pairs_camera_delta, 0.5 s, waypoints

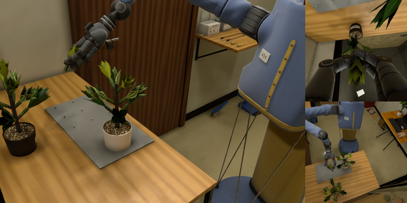R -298 -147 1064, -69 72 -2, 47 42 -78, 0, tips 0 -10 175, 15 6 175, -15 12 177. Base. Camera 772, 4 -85 -53

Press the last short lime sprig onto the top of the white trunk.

position x=+93 y=-13 z=-70 rotation rx=+2.1 ry=-2.2 rz=-4.8 thumb thumb_x=+0 thumb_y=+3 thumb_z=-1 index index_x=+0 index_y=+1 index_z=+0 middle middle_x=+0 middle_y=-6 middle_z=-2 | base forward=+0 left=+0 turn_left=+0.0
